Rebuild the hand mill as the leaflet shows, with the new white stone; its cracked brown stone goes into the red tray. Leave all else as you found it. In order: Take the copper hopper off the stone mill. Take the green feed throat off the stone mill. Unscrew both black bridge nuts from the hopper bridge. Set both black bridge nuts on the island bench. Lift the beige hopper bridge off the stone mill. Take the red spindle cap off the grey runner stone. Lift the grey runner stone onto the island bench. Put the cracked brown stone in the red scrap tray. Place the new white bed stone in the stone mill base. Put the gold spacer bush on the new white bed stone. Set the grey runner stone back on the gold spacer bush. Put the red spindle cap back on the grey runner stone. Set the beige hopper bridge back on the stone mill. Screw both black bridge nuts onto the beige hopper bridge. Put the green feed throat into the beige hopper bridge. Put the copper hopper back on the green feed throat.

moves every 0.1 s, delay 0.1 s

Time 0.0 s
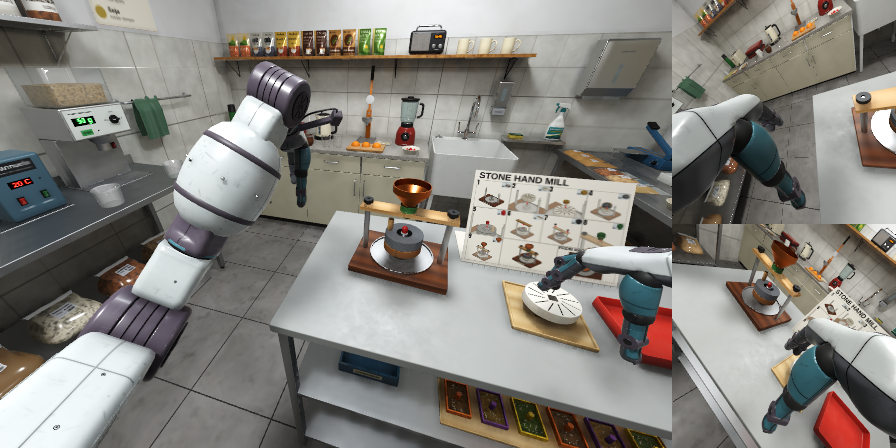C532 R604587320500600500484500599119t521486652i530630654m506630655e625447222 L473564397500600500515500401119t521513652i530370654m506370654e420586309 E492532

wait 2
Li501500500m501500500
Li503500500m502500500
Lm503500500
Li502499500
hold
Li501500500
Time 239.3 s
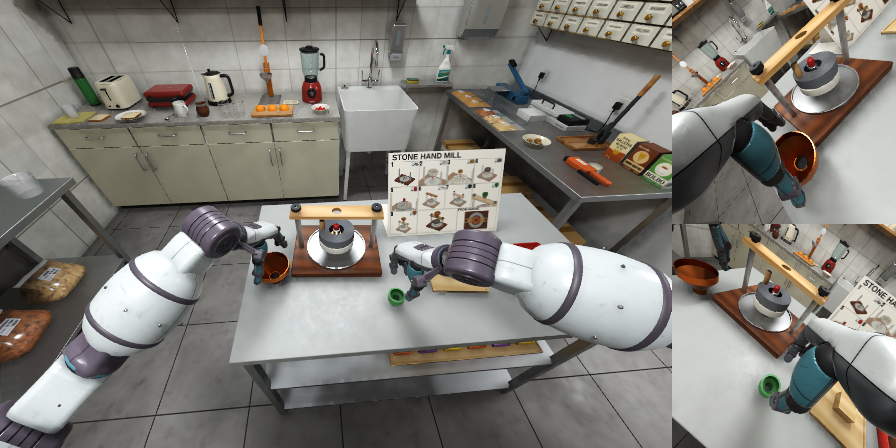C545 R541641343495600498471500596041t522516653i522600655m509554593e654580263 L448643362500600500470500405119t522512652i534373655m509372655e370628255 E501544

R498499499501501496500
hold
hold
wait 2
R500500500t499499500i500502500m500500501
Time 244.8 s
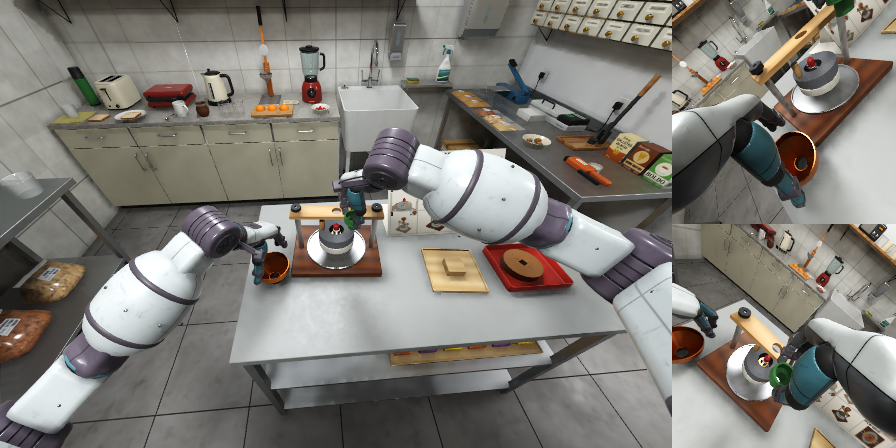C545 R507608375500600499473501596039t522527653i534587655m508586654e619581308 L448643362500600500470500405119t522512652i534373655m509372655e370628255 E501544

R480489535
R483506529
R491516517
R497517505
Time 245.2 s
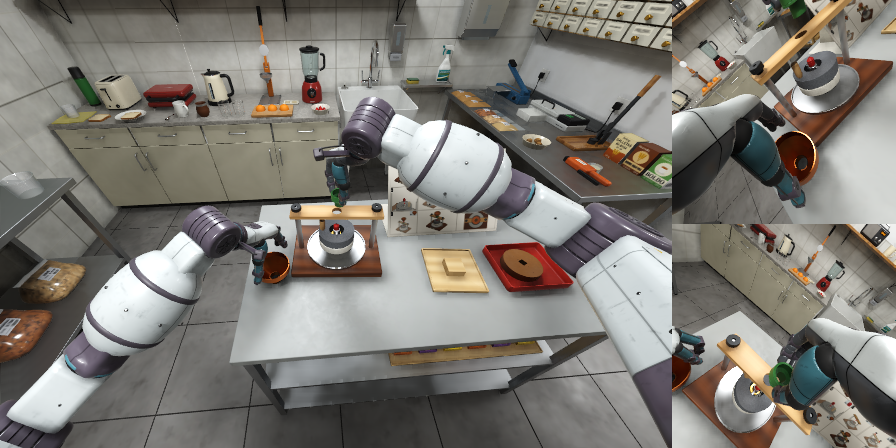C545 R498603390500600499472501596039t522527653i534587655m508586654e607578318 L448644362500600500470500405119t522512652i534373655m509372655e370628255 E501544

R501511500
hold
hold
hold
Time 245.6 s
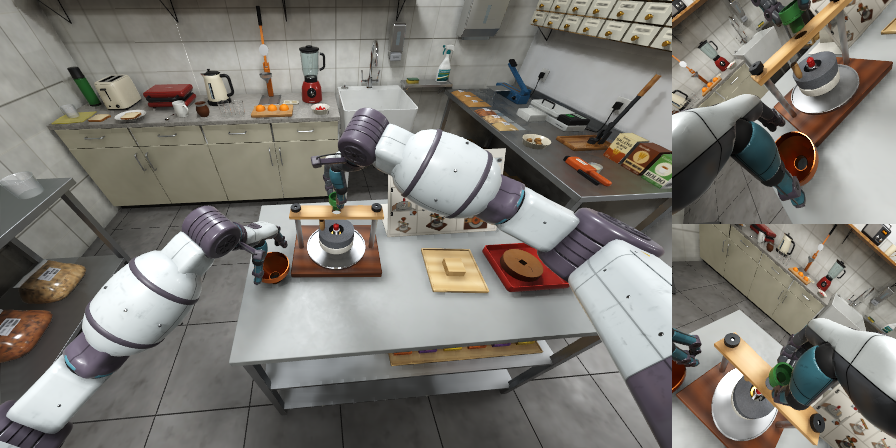C545 R498607392500600500472500596039t522527653i534587655m508586654e606580317 L448643362500600500470500405119t522512652i534373655m509372655e370628255 E501544

hold
hold
hold
R500501499
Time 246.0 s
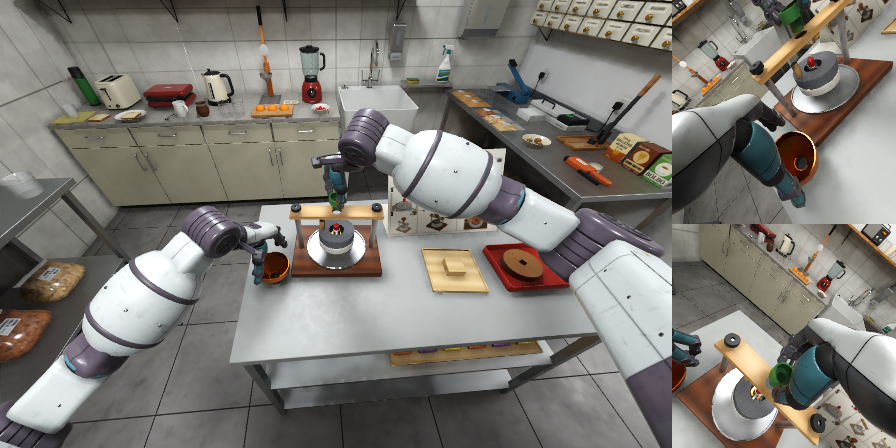C545 R498607392500600500472500596039t522527653i534587655m508586654e606580317 L448644362500600500470500405119t522512652i534373655m509372655e370628255 E501544

R499502498499500500500
R499503501493500500500
R500504504486500500500
R500504507483500500500
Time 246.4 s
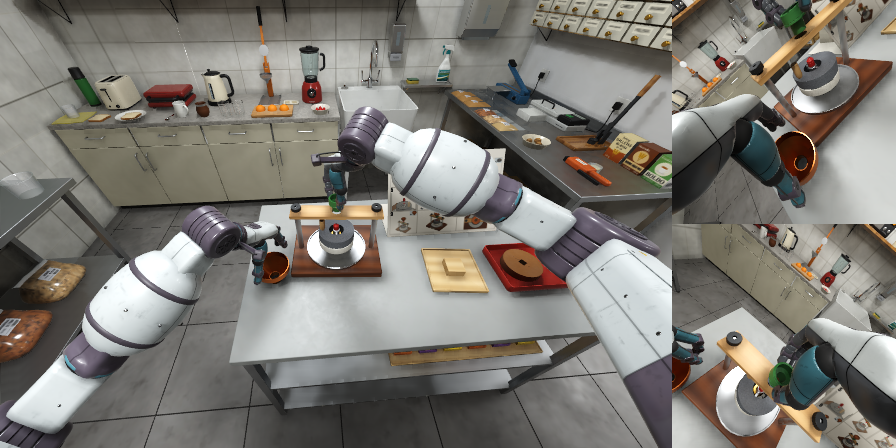C544 R497608392500600496472504596039t522527653i534587655m508586654e605580318 L448643362500600500470500405119t522512652i534373655m509372655e370628256 E501544

R499505507484500500500
R500505505490500500500
R500505503e497497503
R501503503
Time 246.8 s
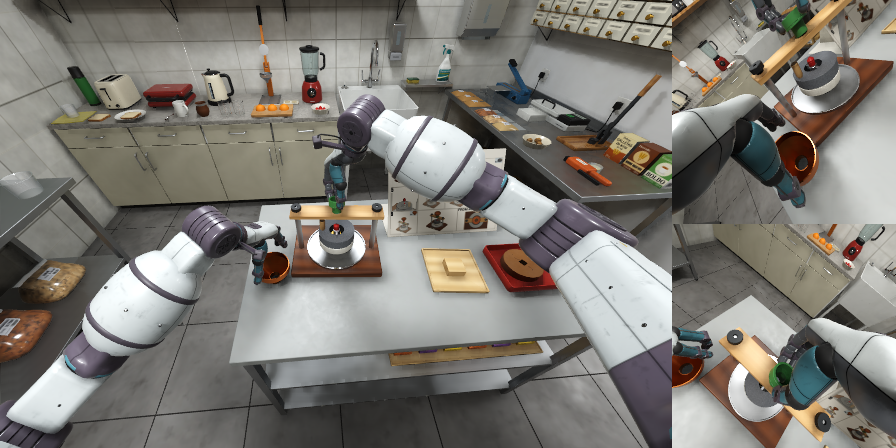C545 R497611393500596474472525593039t522527653i534587655m508586654e599579321 L448644362500600500470500405119t522512652i534373655m509372655e370628255 E501544

R501501505502500500500
R500500501507500500500
R500500496514501500500
R500500492518501500500
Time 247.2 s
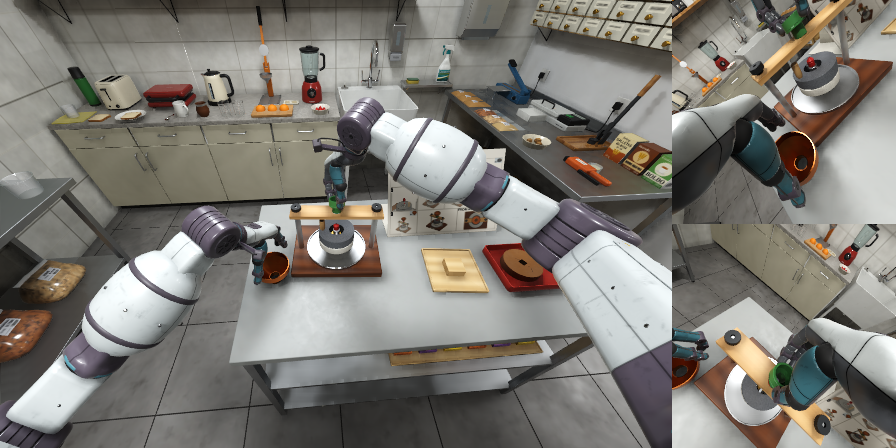C545 R497611394500598481472519594039t521526653i534586654m508585654e600578321 L448643362500600500470500405119t522512652i534373655m509372655e370628255 E501544

R500500491517500500500
R500501493511499500500
R500504496
R500503499500500500500
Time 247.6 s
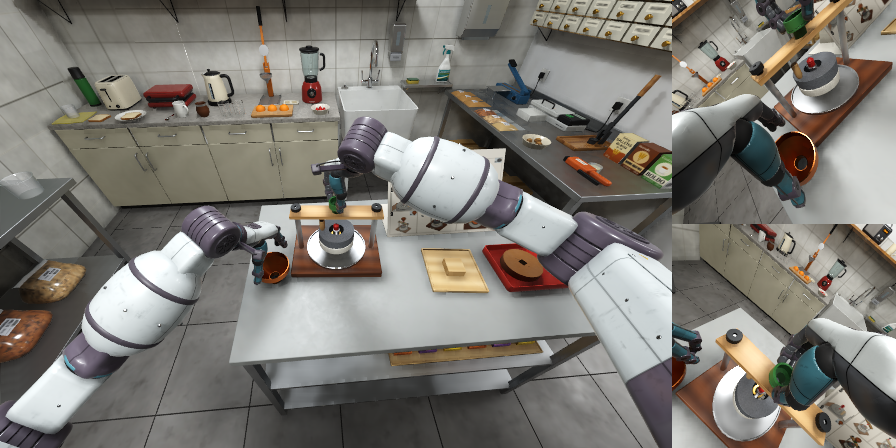C544 R497611392500600501472499596039t521526653i534586654m508585654e606582317 L448643362500600500470500405119t522512652i534373655m509372655e370628255 E501544

hold
hold
hold
hold
R500505500t501529492 L500509500
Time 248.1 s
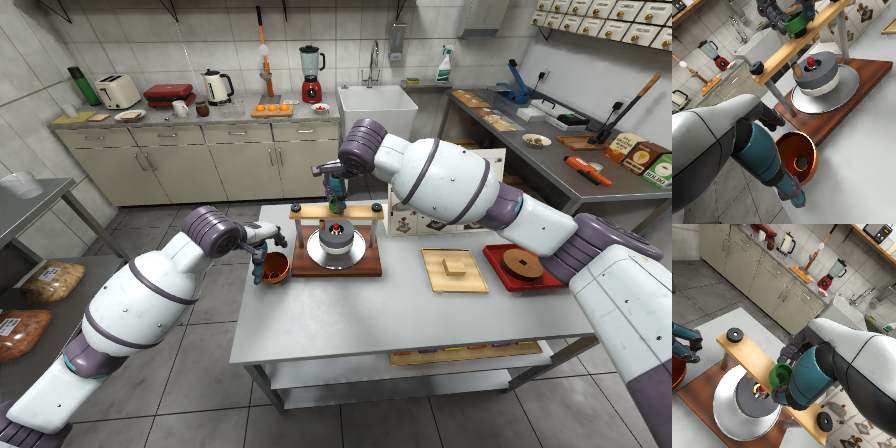C545 R497612391500600500472500596039t521526653i534586654m508585654e607582316 L448643362500600500470500405119t522512652i534373655m509372655e370628255 E501544

R500509500 L500518500t500499500i500501500m500501500
R500510499 L500520499t500496501i500504500m500505500
R500506500t501522495i499489497m500491497 L500516500t500493501i500506500m500508500
R500504500t500507499i500496499m500497499 L500510500t500490501i500504499m500510500
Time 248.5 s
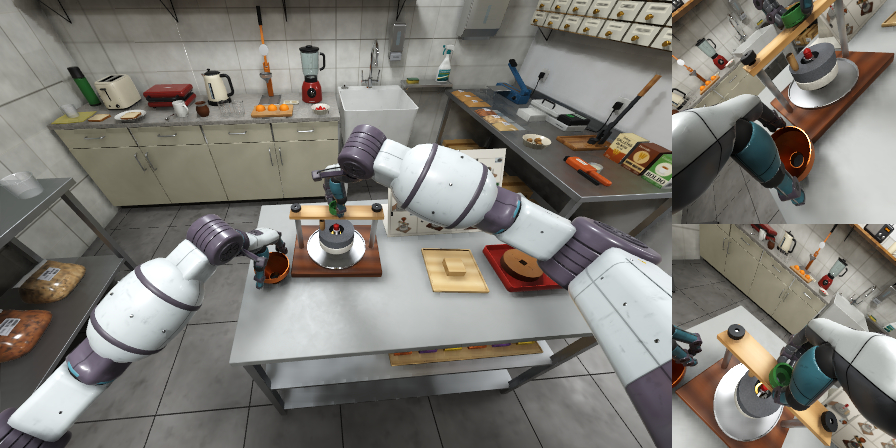C545 R497615391500600500472500596039t521526653i534586654m508585654e607583315 L448650362500600500470500405112t522509653i533379656m509375655e370629253 E501544

Rt500499500i500501500m500499500 Lt500489500i500492498m500510500
Rm500501500 Lt500490500m500505500
Ri500501500 Lt500502500i500498500m500500499
Rt501500500i500501500m500501500 Lt499493501i500510501m500506500
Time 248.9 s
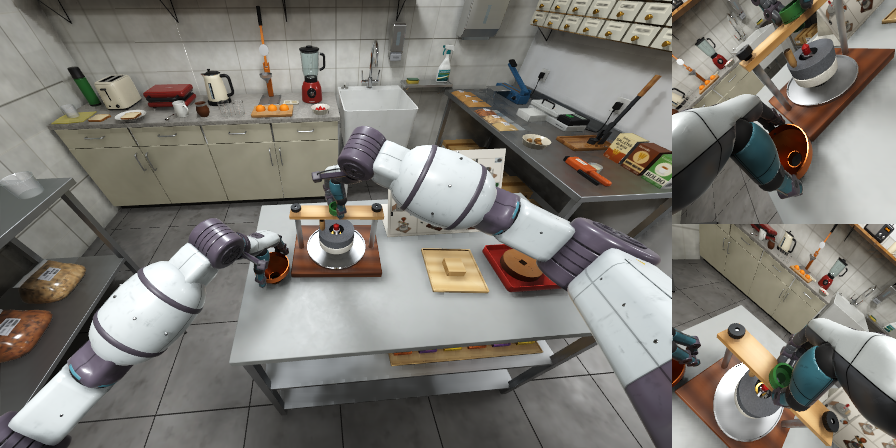C545 R497615391500600500472500596043t521524653i534587655m508587655e607584315 L448652362500600500470500405101t522500653i533373655m509383655e370630252 E501544

Rt501498500i500503500m500503500 Lt500481502i500513502m500512500
Rt501494500i500508500m500508500 Lt501470501i500513501m500515500
R500501500t500494500i500510500m500508500 Li500508500m500515499
Rt500497500i500510500 Lt500472500i499508500m500516499
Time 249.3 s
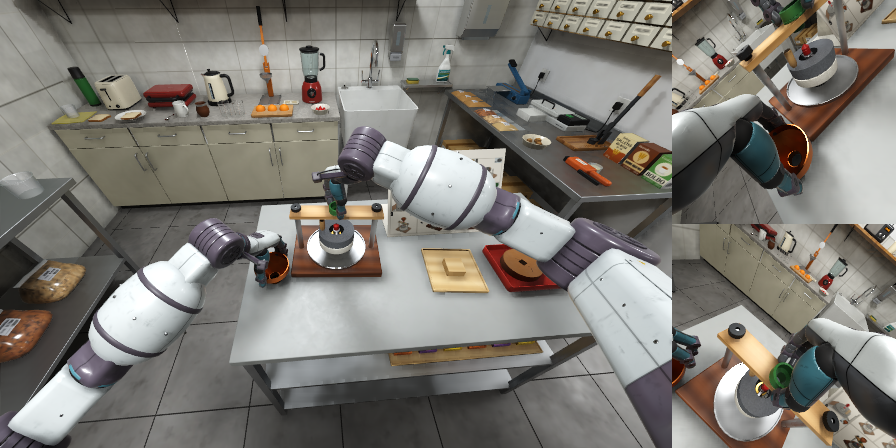C544 R497616391500600500472500596051t522520653i534592654m508593655e607584315 L448652362500600500470500405095t522498654i534383656m509384655e370630252 E501544

Rt500501500i500503500
Ri500499500m501500500
Ri500497500 Lt500473500
R500498500 L501498500
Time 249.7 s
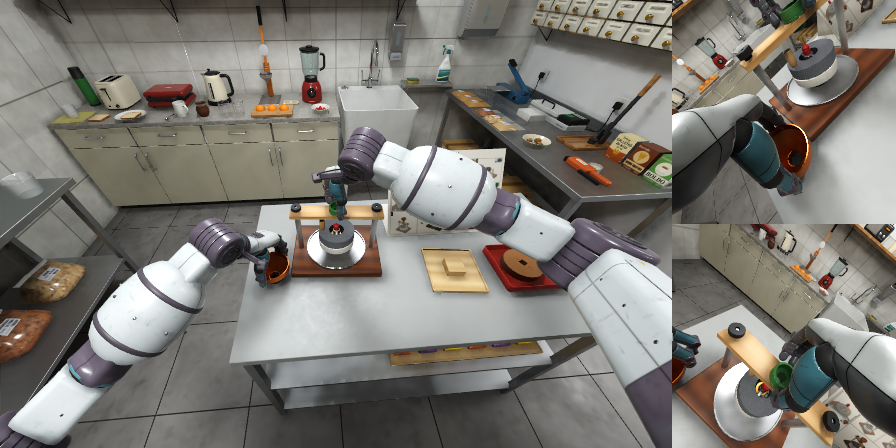C545 R497616391500600500472500596057t521520653i534597654m509596655e607584315 L448652362500600500470500405094t522498654i534383655m509384655e370629252 E501544

R500489500 L501488500
R501479500e501487504 L500475500
R507469497e506482503 L499460500
R515467493e513483499 L500451499
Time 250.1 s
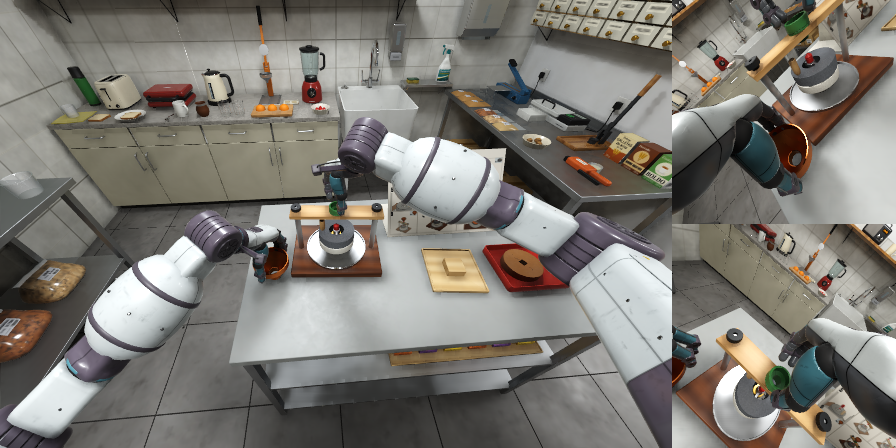C545 R498609391500600500472500596055t521520653i534595654m509596655e607582316 L448644362500600501470501405094t522498654i534383655m509384655e370628254 E501544

R529481487 L501446499
R542496483 L503445501
R547505480 L510447506
R548505479 L520452511
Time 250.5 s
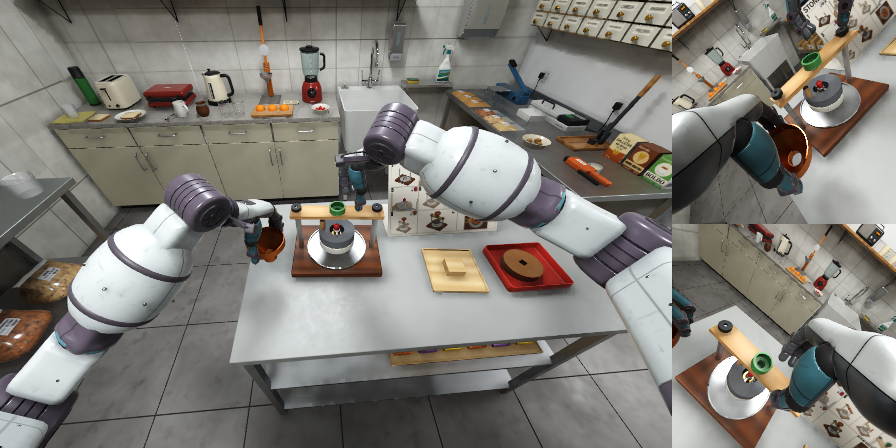C545 R512603385500600501472500596055t521520653i534595654m509596655e618577311 L449621362500600501470501405094t522498654i534383655m509384655e369623265 E501544

R547505479e541494465 L531460518
R546505480e540491463 L538468523
R546505481e538491461 L542473525
R547504480e536490459 L542474525
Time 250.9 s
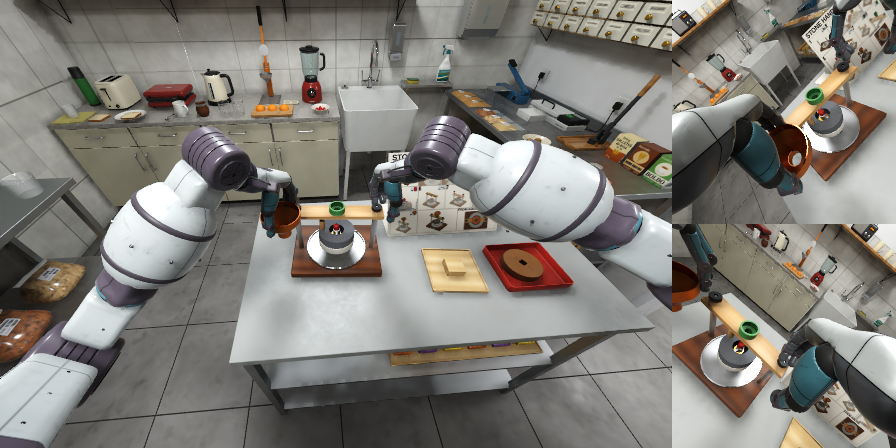C545 R532605376500600501472499596055t521520653i534595654m509596655e635575296 L463605371500600500470500405094t522498654i534383655m509384655e380618285 E501544

R547505479e535488457 L542474524
R546504479e533485456 L542473524
R543504481 L542473524
R539504483 L541476524
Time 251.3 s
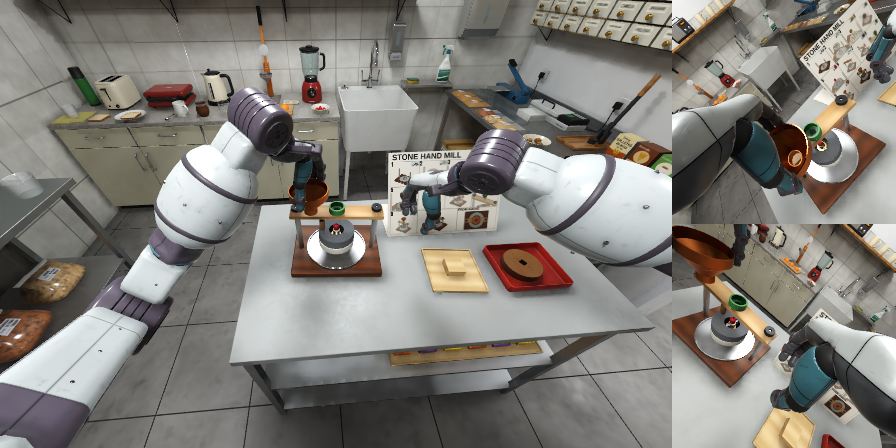C545 R550607368500600501472499596055t521520653i534595654m509596655e651570277 L479596380500600500470500405094t522498654i534383655m509384655e398612304 E501544

R529504487 L538490522
R519502492 L532504519
R508501496 L518515511
L505517504
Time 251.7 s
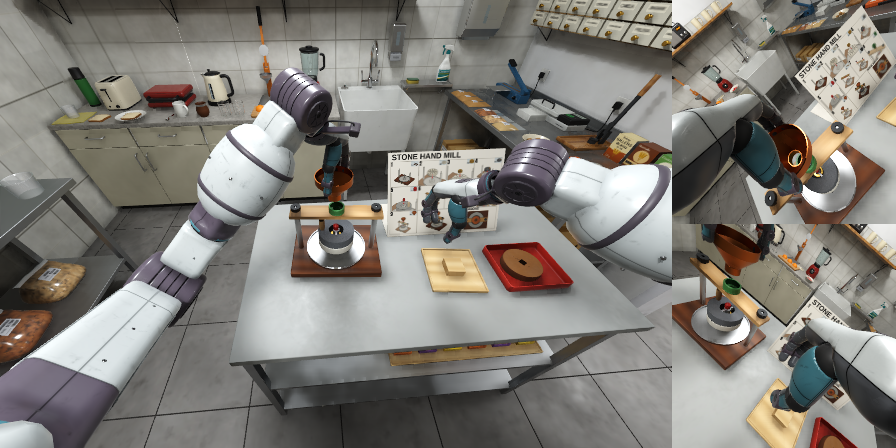C545 R563608362500600500472500596055t521520653i534595654m509596655e658565264 L496592391500600499470499405094t522498654i534383655m509384655e412606315 E501544

L499513500
hold
Lt499473500
R501501500
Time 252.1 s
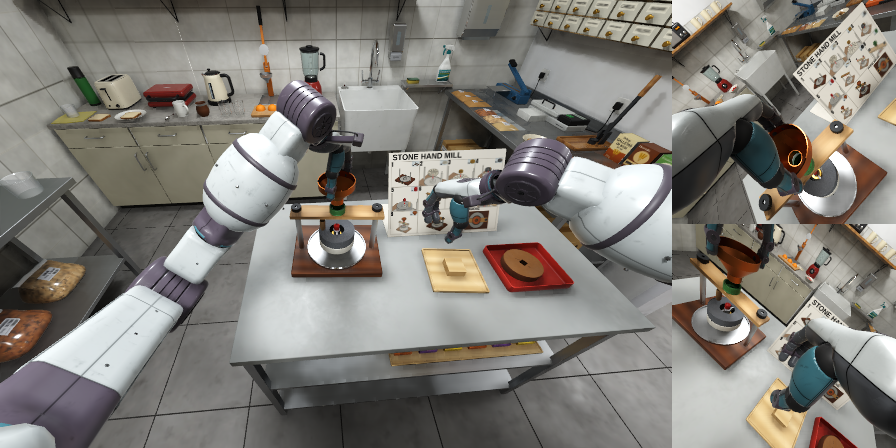C545 R563608362500600500472500596055t521520653i534595654m509596655e659565263 L497596391500600500470500405094t522498654i534383655m509384655e414609313 E501544

L500500500
hold
hold
hold
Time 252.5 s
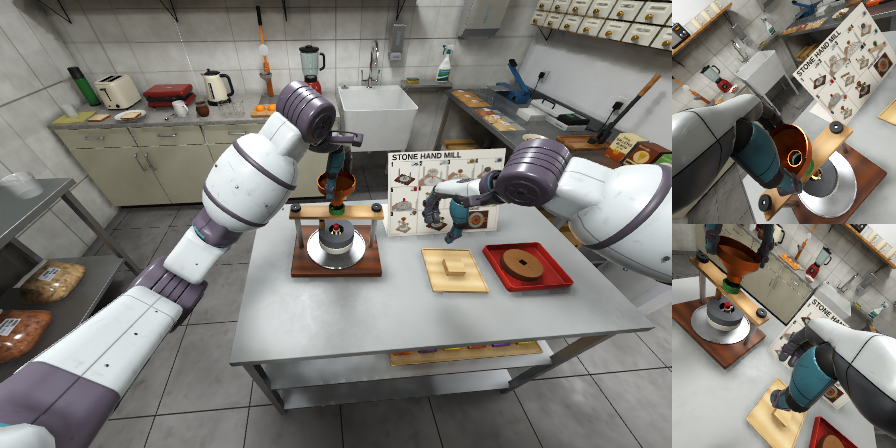C545 R563608362500600500472500596055t521520653i534595654m509596655e659565263 L497596391500600500470500405094t522498654i534383655m509384655e413609313 E501544

L501501499500500501500
L501502499499500503500
L501503503493500502500
L501503508486500500500
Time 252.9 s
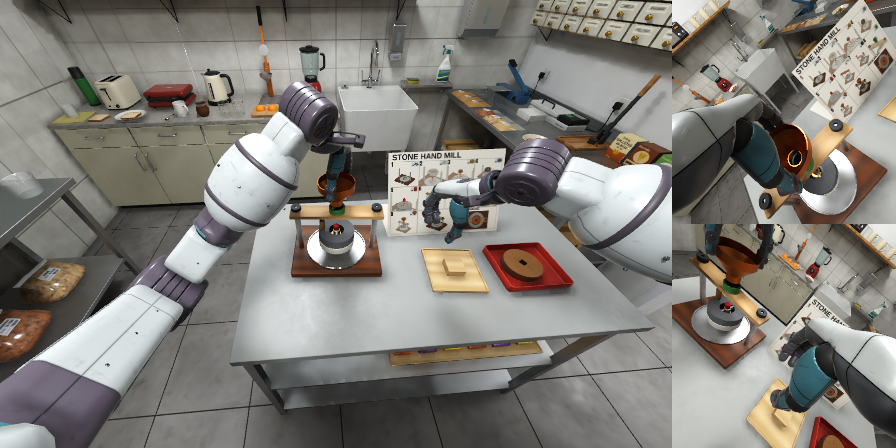C545 R563608362500600500472500596055t521520653i534595654m509596655e659565263 L497597391498600498470498405094t522498654i534383655m509384655e413608314 E501544

L500504511483500500500
L500504510484500500500e509480515
L500504507490500500500e498483510
L499504504e493490504
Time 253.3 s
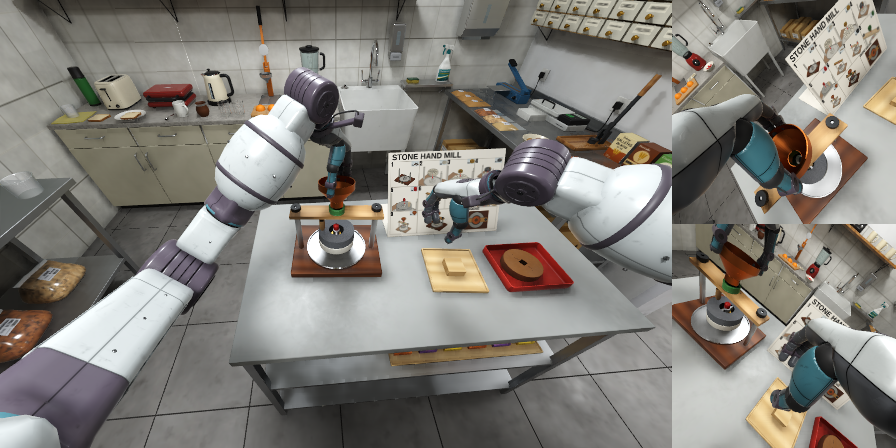C545 R563608362500600500472500596055t521520653i534595654m509596655e659565263 L497598394498597475470476408094t522498654i534383655m509384655e419602319 E501544

L499504503e495496501
L499500505502500500500
L500499499508500500500
L501500491514500500500
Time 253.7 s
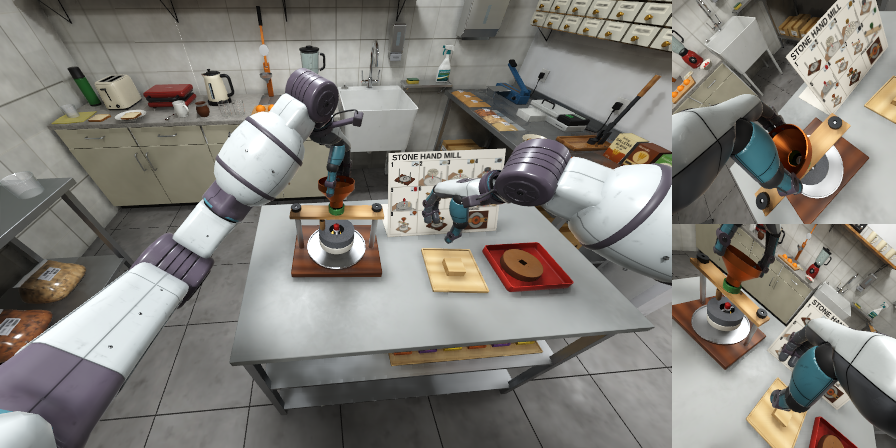C545 R563608363500600500472500596055t521520653i534595654m509596655e659565263 L497600396498597476470477407094t522498654i534383655m509384655e417599321 E501544

L500500485517500500500
L499500485516500500500
L500502489510500500500
L501503495
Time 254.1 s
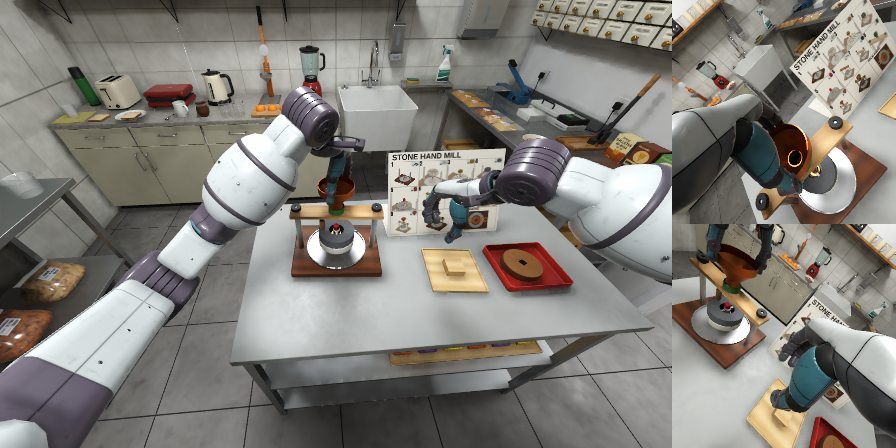C544 R563608363500600500472500596055t521520653i534595654m509596655e659565263 L497600391498600499470499405094t522498654i534383655m509384655e410606315 E501544

hold
hold
hold
hold
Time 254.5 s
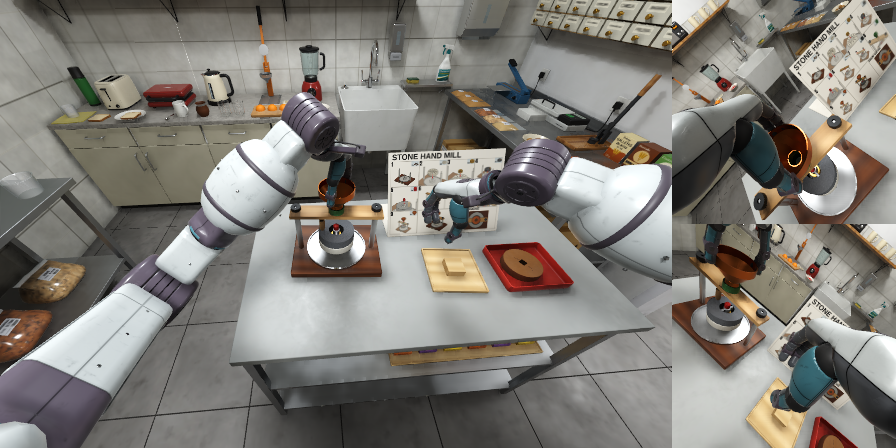C545 R563609362500600500472500596055t521520653i534595654m509596655e659565263 L497601390497600500470500405094t522498654i534383655m509384655e408607313 E501544

hold
hold
hold
L500502500
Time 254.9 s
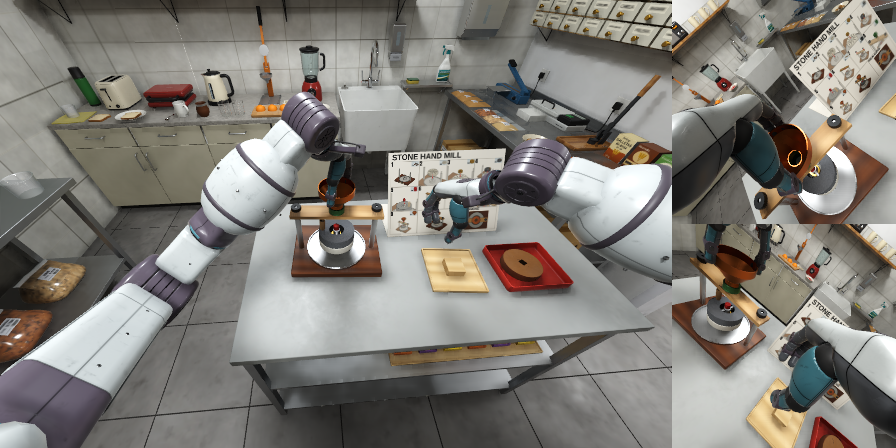C545 R563608363500600500472500596055t521520653i534595654m509596655e659565263 L497601390497600500470500405094t522498654i534383655m509384655e409607313 E501544

L500504500
L499505500
L499504500t500480501i498506501m501513500
L500503500t500493500i499502500m500504500
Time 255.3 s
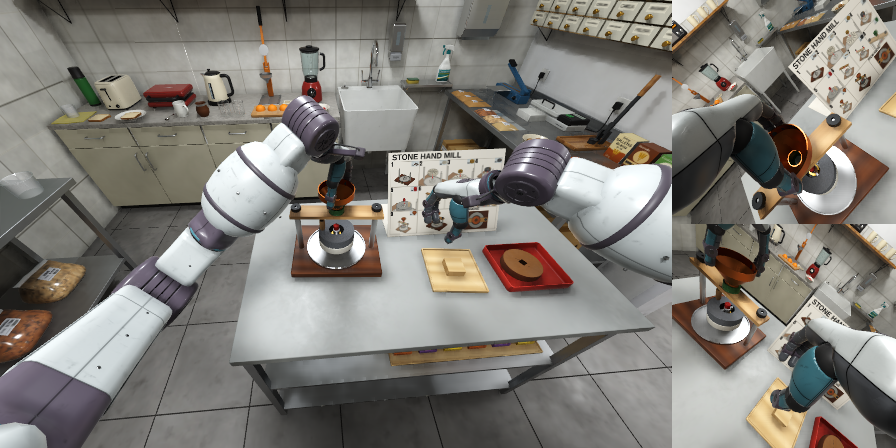C545 R563608362500600500472500596055t521520653i534595654m509596655e659565263 L497603390497600500470499405094t522498654i534383655m509384655e408608313 E501544

Lt500501500i500499500m500499500
hold
Li500499500
Lt500500501i500499500m500499500
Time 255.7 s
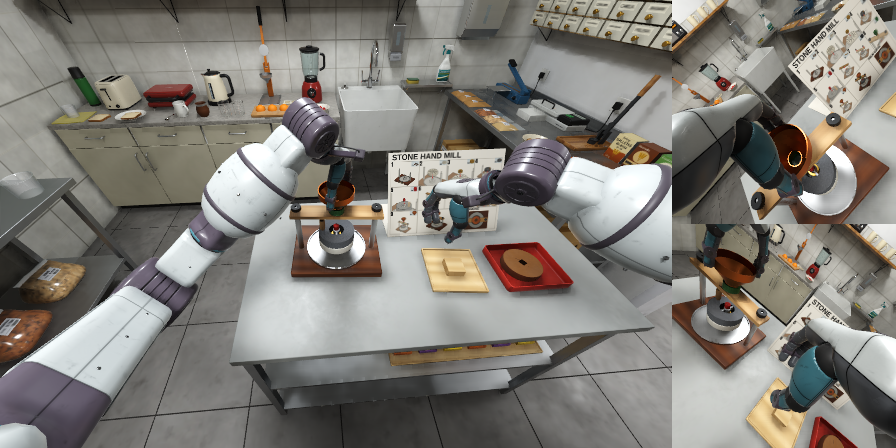C545 R563608362500600500472500596055t521520653i534595654m509596655e659565263 L497603390497600500470499405099t522500654i534381655m508382655e408608312 E501544

Lt500502500i500497500m500497500
L500501500t500502500m500496500
L500499500t500502500i500499500m500498500
L500489500t500502500m500497500
L499477499t500503500i500499500
L494468495t500503499
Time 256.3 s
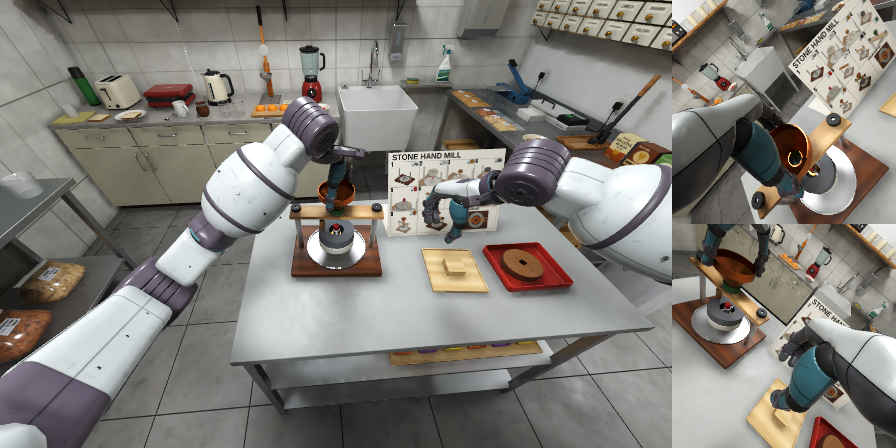C545 R563608362500600500472500596055t521520653i534595654m509596655e659565263 L497601390497600500470499405105t522504654i534379655m509378655e409607313 E501544

L486466490t500503499
L472477482500500499500
L461491474i500499500
L456500470499500499500
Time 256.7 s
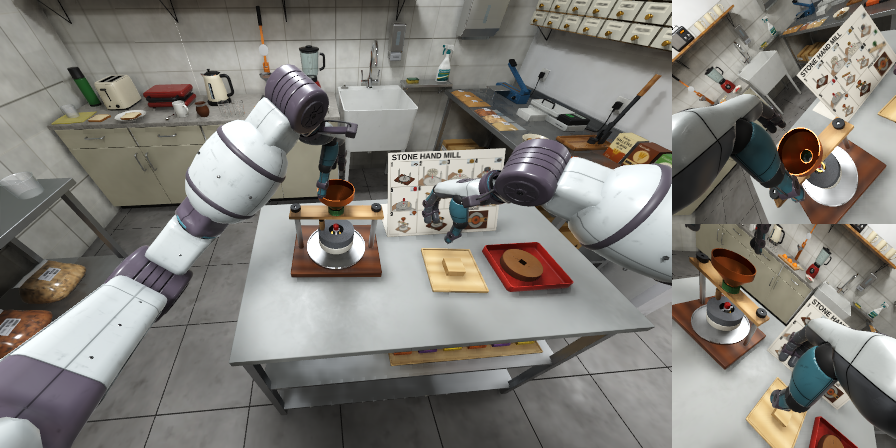C545 R563608363500600500472500596055t521520653i534595654m509596655e658565263 L490589386498600501470500405110t522507653i534377655m509376655e404603314 E501544

L456499470
L459500472499500499500e452495475
L464500475e449486476
L472500481e463489480
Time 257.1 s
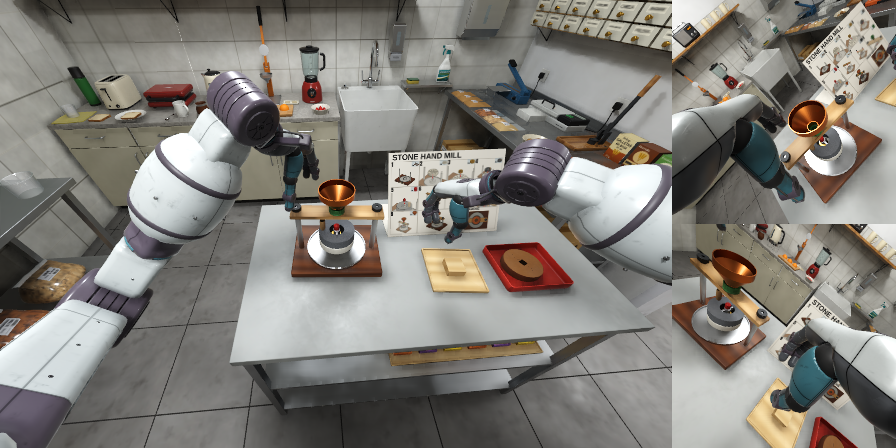C545 R563608362500600500472500596055t521520653i534595654m509596655e659565263 L472588373500600501470501405111t522507653i534376655m509376655e387605303 E501544

L481500487
L491501494
hold
hold
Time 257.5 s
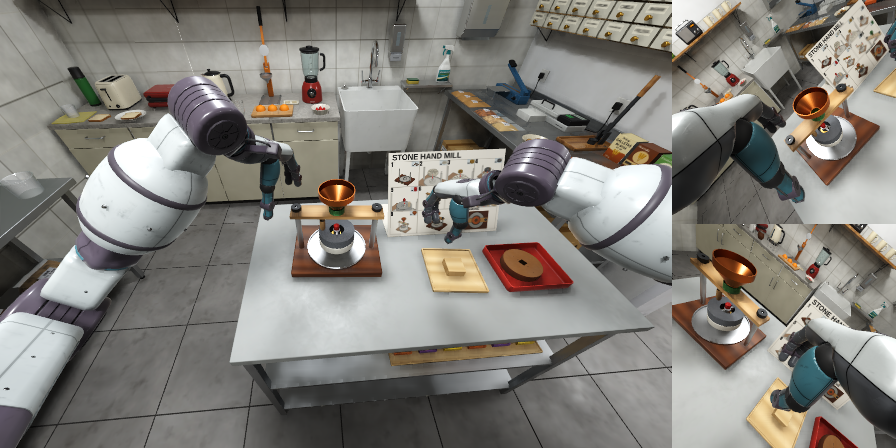C544 R563608363500600500472500596055t521520653i534595654m509596655e659565263 L464588367500600501470501405111t522507653i534376655m509376655e376602297 E501544

hold
hold
hold
hold
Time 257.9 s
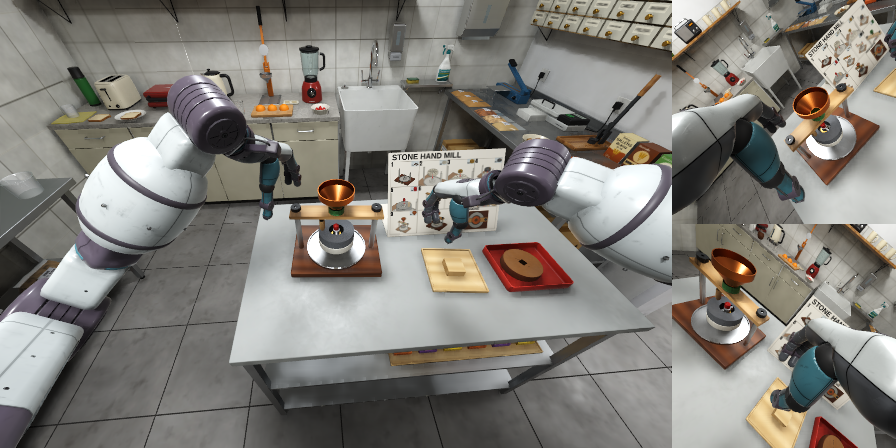C545 R563608362500600500472500596055t521520653i534595654m509596655e659565263 L464588367500600500470500405111t522507653i534376655m509376655e376602297 E501544

hold
L500500500
hold
hold
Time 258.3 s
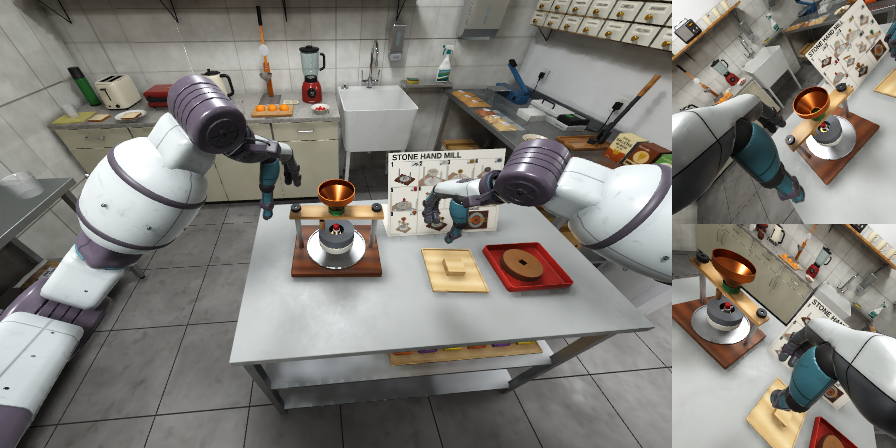C545 R563608362500600500472500596055t521520653i534595654m509596655e659565263 L464588367500600500470500405111t522507653i534376655m509376655e376602297 E501544

hold
hold
hold
hold
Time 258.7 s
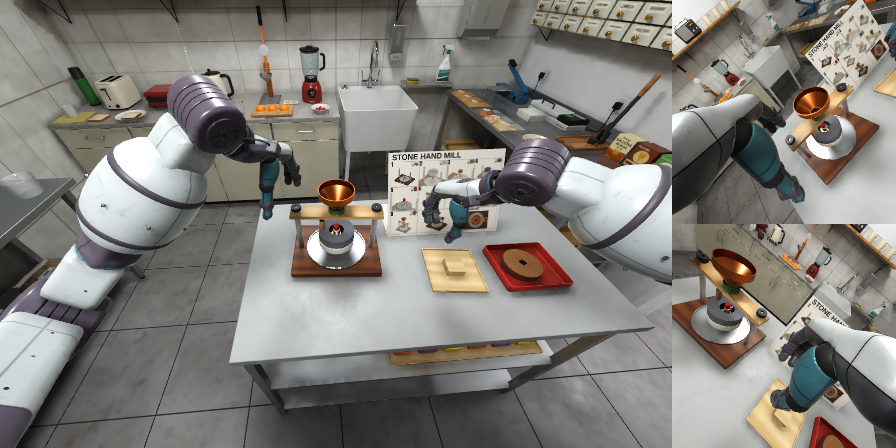C545 R563608362500600500472500596055t521520653i534595654m509596655e659565263 L464588367500600500470500405111t522507653i534376655m509376655e376602297 E501544

done
